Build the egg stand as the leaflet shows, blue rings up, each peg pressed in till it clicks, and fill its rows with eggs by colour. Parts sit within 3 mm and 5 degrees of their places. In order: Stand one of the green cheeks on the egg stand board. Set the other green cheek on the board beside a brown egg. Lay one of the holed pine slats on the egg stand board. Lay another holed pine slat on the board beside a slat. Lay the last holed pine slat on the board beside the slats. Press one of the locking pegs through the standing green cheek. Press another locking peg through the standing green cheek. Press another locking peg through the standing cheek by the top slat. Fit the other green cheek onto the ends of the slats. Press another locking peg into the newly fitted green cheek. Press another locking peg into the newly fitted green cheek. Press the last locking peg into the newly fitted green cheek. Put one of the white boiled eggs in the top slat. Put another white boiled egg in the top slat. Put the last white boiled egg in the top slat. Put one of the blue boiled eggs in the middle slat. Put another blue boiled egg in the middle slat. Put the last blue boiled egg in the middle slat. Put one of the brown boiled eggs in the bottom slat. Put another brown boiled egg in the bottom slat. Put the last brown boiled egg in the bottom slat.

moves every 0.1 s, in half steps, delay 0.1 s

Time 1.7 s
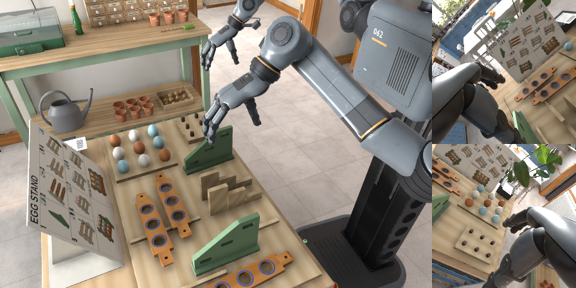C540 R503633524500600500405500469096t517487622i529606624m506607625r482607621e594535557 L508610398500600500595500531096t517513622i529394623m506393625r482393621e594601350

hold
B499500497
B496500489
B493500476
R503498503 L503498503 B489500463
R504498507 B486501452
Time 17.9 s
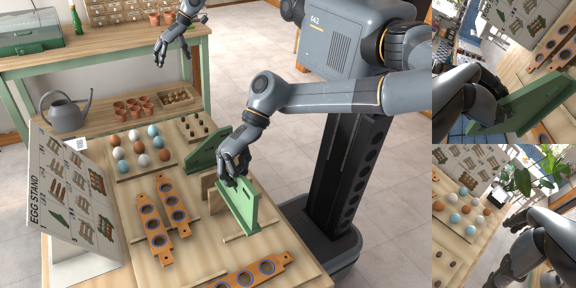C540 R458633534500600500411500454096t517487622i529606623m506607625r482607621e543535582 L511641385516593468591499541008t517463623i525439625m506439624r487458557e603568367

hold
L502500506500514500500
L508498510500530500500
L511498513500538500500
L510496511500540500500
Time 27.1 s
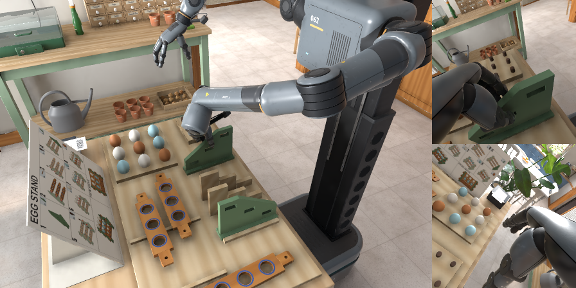C540 R458633534500600500411500454096t517487622i529606623m506607625r482607621e543535582 L492676464531594513545498411019t517471624i525435625m506436625r487460567e555590398

Lt500495500i499506500m500506500
Lt500497500i499506500m500501499
Lt501493498i500503499m500505498
Lt502479492i499509496m500511495r500500498
Lt504468485i499515493m500516492r500500497
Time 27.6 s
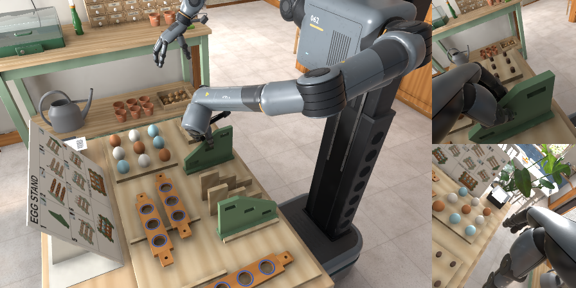C540 R458633534500600500411500454096t517487622i529606623m506607625r482607621e543535582 L492675464531594513545498411011t517468624i525441625m506440625r487460567e555590398

Lt505465483i499518492m500518490
Lm500518490r500500497e511524490
L502500499r500500497e521548482
Lr500500497e523560486
L501500497m500518491r500500497e523562492
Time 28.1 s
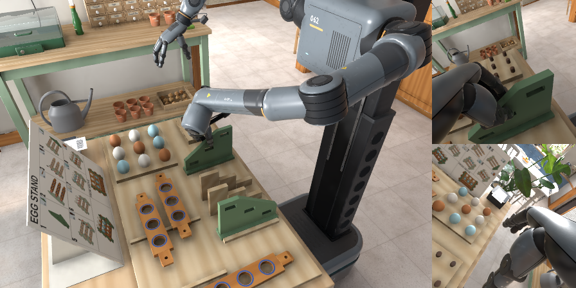C540 R458633534500600500411500454096t517487622i529606623m506607625r482607621e543535582 L492676464531594513545498411008t516465623i525441624m506441625r487460562e557595396

Le525566498
Lr500499497e525568504
L500498500e522564509
L500476500e514532504
L500448500500498500500r500499499
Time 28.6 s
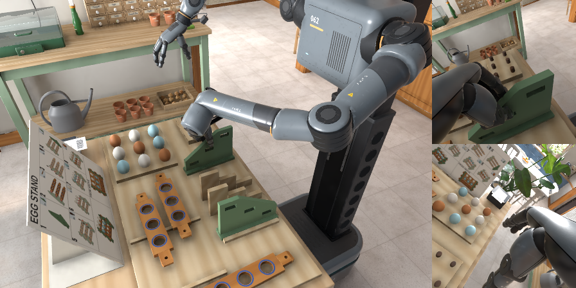C540 R458633534500600500411500454096t517487622i529606623m506607625r482607621e543535582 L492675464531594513545498411008t516465623i525441625m506441625r487459558e563612396

L494442502500488500500
L487454504500476500500
L482472508500466500500
L479488507500462500500
L480498509500462500500
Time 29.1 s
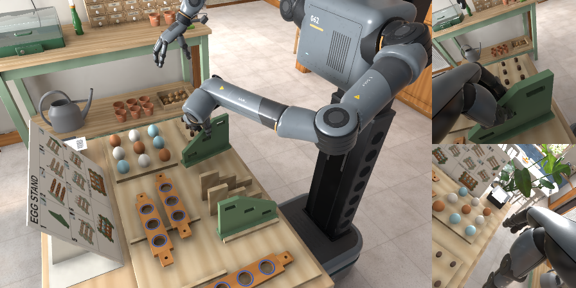C540 R458633534500600500411500454096t517487622i529606623m506607625r482607621e543535582 L489664465529594518559498419008t516465623i525441625m506441625r487458557e565610392

L479500507500462500500
L480500509501462502500
L480498509501462502500
L480498509500462500500
L480500509500462500500
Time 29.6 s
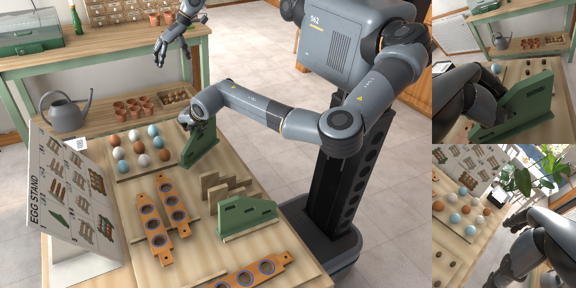C540 R458633534500600500411500454096t517487622i529606623m506607625r482607621e543535582 L483664468520594526583498445008t516465623i525441625m506441625r487458557e567610390

L480500511501462502500
L482500508501460502500
L482498508500460500500
L480498509500462500500
L480498509500462500500
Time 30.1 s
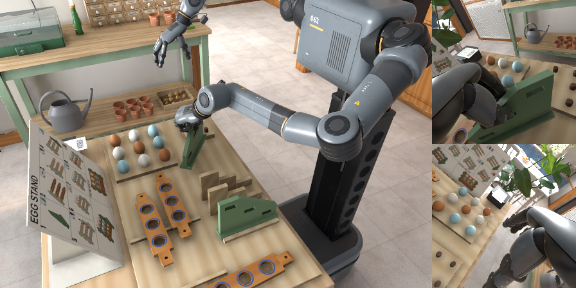C540 R458633534500600500411500454096t517487622i529606623m506607625r482607621e543535582 L477664470509594531597498478008t516465623i525441625m506441625r487458557e568615393

L480500509498462501500e492520526
L480500511498460501500e489518529
L480500511500460500500
L480500511500462500500
L482500508500464500500
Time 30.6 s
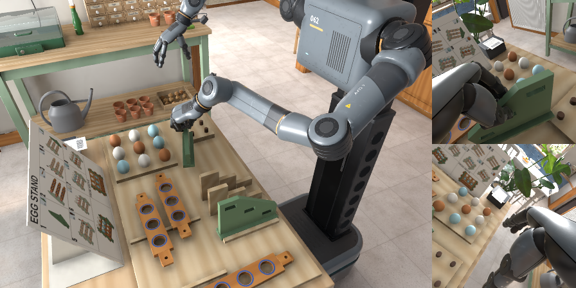C540 R458633534500600500411500454096t517487622i529606623m506607625r482607621e543535582 L471664473497595532599498514008t516465623i525441625m506441625r487458557e566621400

L484506508498468501500
L485514507498472501500
L491526505501482502500
L497532503501492502500
L500524500
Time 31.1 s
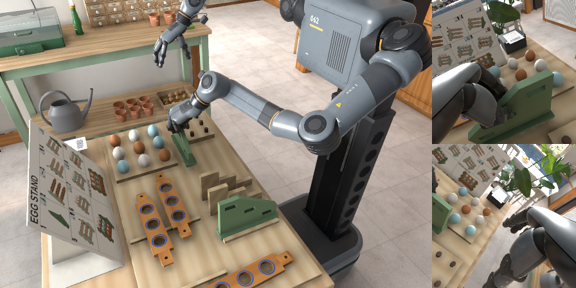C540 R458633534500600500411500454096t517487622i529606623m506607625r482607621e543535582 L466667475488595530592499540008t516465623i525441625m506441625r487458557e563625409

L502508499
L502498499500500500500
hold
L501498502
L501508502
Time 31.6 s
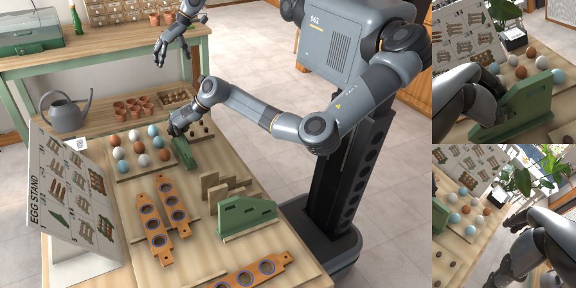C540 R458633534500600500411500454096t517487622i529606623m506607625r482607621e543535582 L466671475487595529591499541008t516465623i525441625m506441625r487458557e564627410

L499518504499500503500
L499520504
L499516504501500502500e501502502
L501508502501500502500
hold
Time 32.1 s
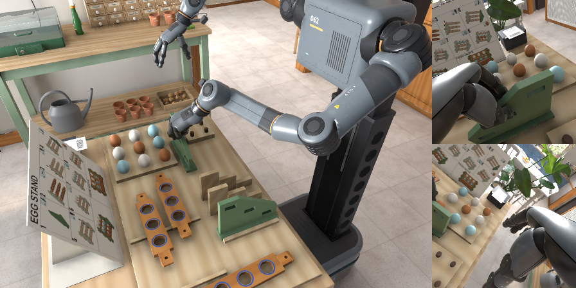C540 R458633534500600500411500454096t517487622i529606623m506607625r482607621e543535582 L466675476486595529591501541008t516465623i525441625m506441625r487458557e564628411

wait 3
L500500500t505472488i499515494m500515493r500499499
Lt502489497i500506498m500506498r500500499
Lt500501500i500499500m500499500r500501500
Lt500501500i500499500r500501501
Lt500501500i500498500m500498500
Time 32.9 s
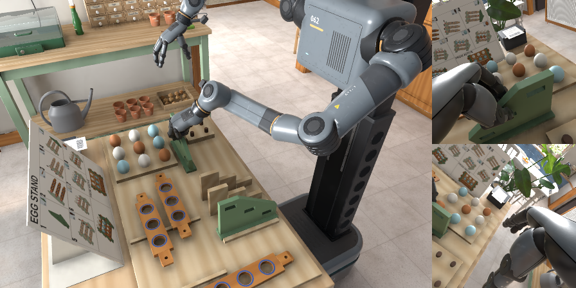C540 R458633534500600500411500454096t517487622i529606623m506607625r482607621e543535582 L466675476486595529591501541011t516467624i525440625m506440625r487458557e564628411

Lt500501500i500498500m500498500
Lt500504500i500495500m500495500r500500501
Lt500509499i501492500m500492499r500501505
Lt500507500i501494500r500501505
Lr500501506
Lm500499500r500501505
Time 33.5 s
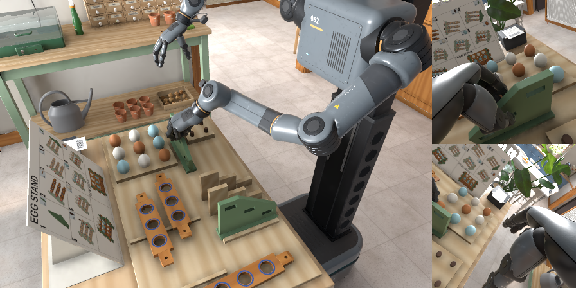C540 R458633534500600500411500454096t517487622i529606623m506607625r482607621e543535582 L466675476486595529591501541027t516475623i525432625m506432625r487459561e564628411

hold
Lr500500502
hold
hold
L500478500t501504500i500495500m500496500
L501456496t501510500i501490500m500490500
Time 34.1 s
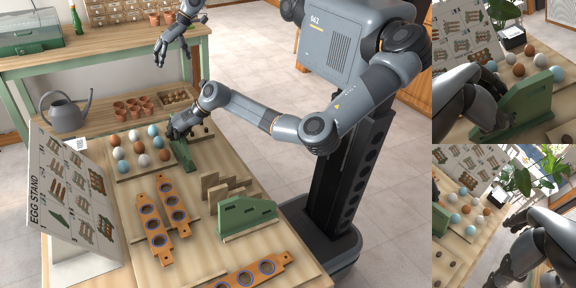C540 R458633534500600500411500454096t517487622i529606623m506607625r482607621e543535582 L466675476486595529591501541029t516476624i526431625m506431625r487460566e564628411

L496444480495500497500t500515500i501485500m500485500
L490448459490500495500t500516500i501485500m500485500
L487480435485500492500m500490500e491468473
L481518411480500490500
L478538402479500488500
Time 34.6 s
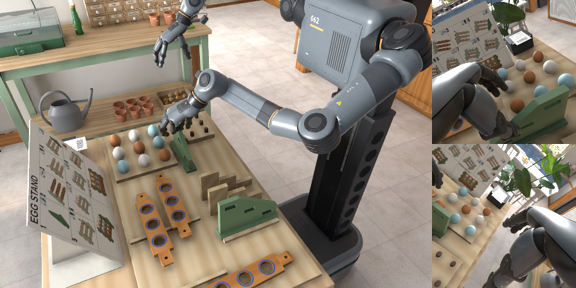C540 R458633534500600500411500454096t517487622i529606623m506607625r482607621e543535582 L465664470488596525591501541062t517492624i527414625m506414625r487460566e562622407

L478538402479500488500
L481536405478500491500
L482536409478502491500
L484536421482500491500
L485534437485500492500e491490505
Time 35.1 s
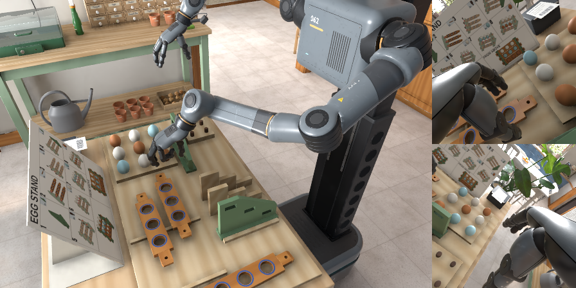C540 R458633534500600500411500454096t517487622i529606623m506607625r482607621e543535582 L459674444498600505591500540068t517496624i527411625m506411625r487460566e561618404

L490534459e492496507
L495532479496500499500
L499522492
L501508497498500501500
hold
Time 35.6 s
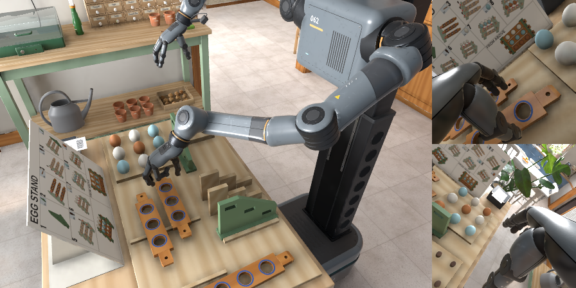C540 R458633534500600500411500454096t517487622i529606623m506607625r482607621e543535582 L456683431503600495592499540068t517496624i527411625m506411625r487460566e560618406

hold
L497520505
L495542510
L495552510
L496548508500498500500
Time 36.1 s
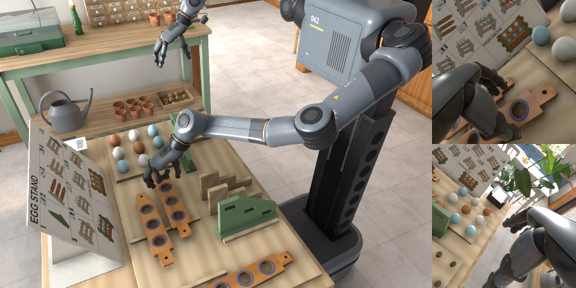C540 R458633534500600500411500454096t517487622i529606623m506607625r482607621e543535582 L456688432503600495592500540068t517496624i527411625m506411625r487460566e559620409

L501542502
L502530499
L502514499
L500504500
hold
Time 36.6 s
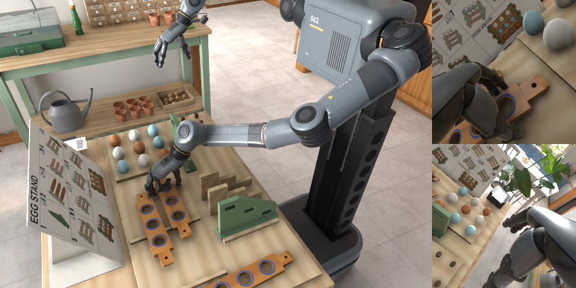C540 R458633534500600500411500454096t517487622i529606623m506607625r482607621e543535582 L455697433503600495591500541068t517496624i527411625m506411625r487460566e559623414

hold
Lt500498500i500502500m500503500
Lt500492500i499508500m500508500
Lt500489500i499511500m500512500
Lt500489500i499511500m500511500
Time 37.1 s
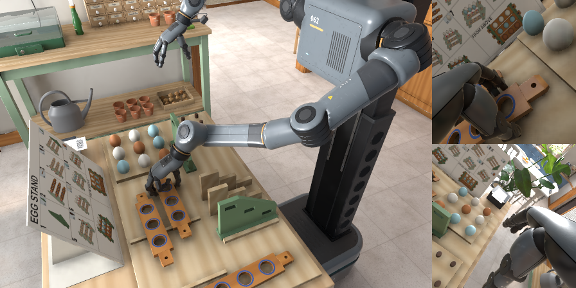C540 R458633534500600500411500454096t517487622i529606623m506607625r482607621e543535582 L455697433503600495591500541059t517491624i527416625m506417625r487460566e559623414

Lt500501500i500505500m500501500
Lt501488499i500504499m500505498r500500499
Lt502473495i499510498m500511496r500500497
Lt503462491i499516497m500517495
L500496500r500500497
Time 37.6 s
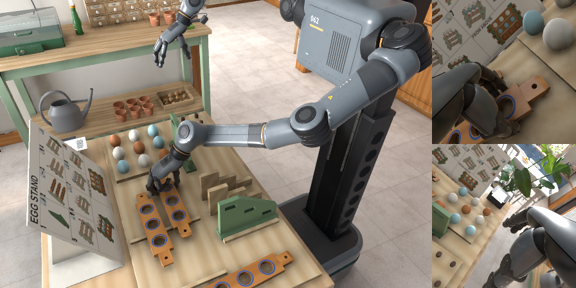C540 R458633534500600500411500454096t517487622i529606623m506607625r482607621e543535582 L455697433503600495591500541051t517488624i526421625m506421624r487460565e559623414

L500472500t503463490i498520496m500520495r500500497
L503442501r500500497e499478466
L508416504r500500497e501470453
L518402509t504465491i499519497m500519495r500500497e507468451
L535400516t504467492i499518497m500518495e513472449
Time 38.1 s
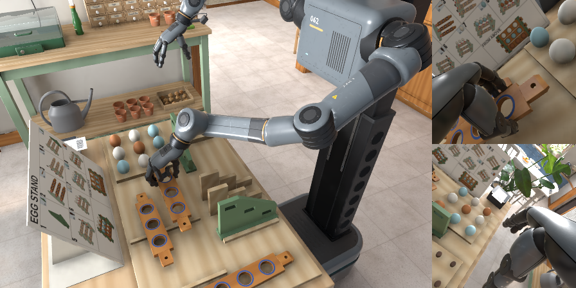C540 R458633534500600500411500454096t517487622i529606623m506607625r482607621e543535582 L457684433502600495591500541050t516487624i526421624m506421625r487460560e559619408

L551406525499502498500t503469493i499517497m500517495r500499498
L568424534t503470494i499516498m500516496
L578440539t503471494i499515498r500499499
L591464543497500499500t503472495r500499499
L596484548m500515496r500499499e527512478
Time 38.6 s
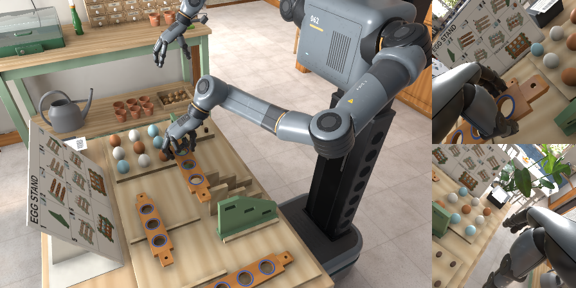C540 R458633534500600500411500454096t517487622i529606623m506607625r482607621e543535582 L471665440502600495592500540050t516487624i526421625m506421625r487459558e565615396

L599502549499500496500e527516485
L598516547499500496500e527524491
L594532547e527530497
L589546546t503469493i499515497m500516495r500499500e527534504
L584558542t503468493i499516497m500517495e526536508
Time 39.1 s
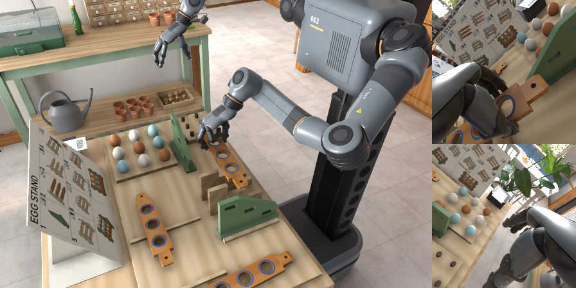C540 R458633534500600500411500454096t517487622i529606623m506607625r482607621e543535582 L498667454502600494592501540050t516488624i526421625m506421625r487458557e573621392

L575566536e525536511
L556568521499500498500t504466492i499516497e523530507
L534564506e520520504
L514554491499500498500
L502538487
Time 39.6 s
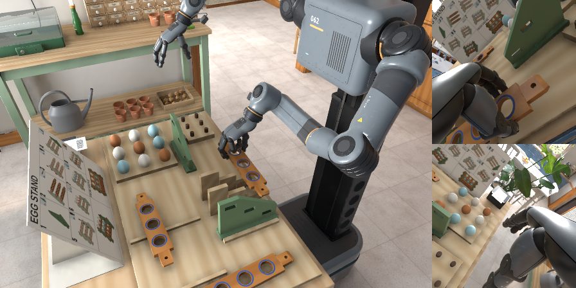C540 R458633534500600500411500454096t517487622i529606623m506607625r482607621e543535582 L513684459503600493592500540050t517488624i526421625m506421625r486457557e580629393

L499520490
L499506496t503468493
hold
hold
L496504493501498502500t503469494i499515498m500516496
L494508487503498501500
